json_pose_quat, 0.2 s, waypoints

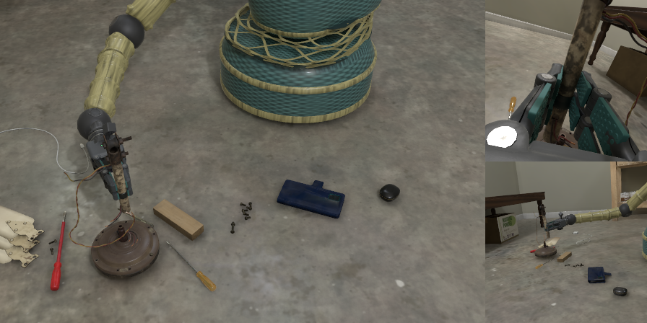R 921 84 221, 45 89 -8, 89 -46 0, 19. Camera 1393 782 1002, -60 -44 -66, -59 80 0
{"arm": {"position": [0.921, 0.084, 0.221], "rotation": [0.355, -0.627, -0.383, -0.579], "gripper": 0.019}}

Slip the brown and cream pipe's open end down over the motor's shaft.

{"arm": {"position": [0.921, 0.082, 0.215], "rotation": [0.353, -0.627, -0.383, -0.579], "gripper": 0.000}}
